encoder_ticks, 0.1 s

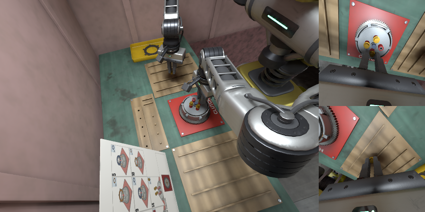R joints 95 54 -110 124 -96 76 -162, 351 -196 92, 0 -1 -100, 80 -61 0, 11. L joints 94 14 -106 119 -94 75 -73, 290 4 92, 0 0 -100, 4 -100 0, 18. Torso joints 466. Base. Camera 505 312 599, -7 -54 -84, -96 26 -9
3132,2659,798,3461,953,2910,205,11,3112,2211,839,3404,974,2900,1221,18,466,0,0,2048

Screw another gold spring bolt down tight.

3132,2659,798,3461,953,2910,205,0,3104,2215,846,3405,969,2908,1533,18,466,0,0,2048
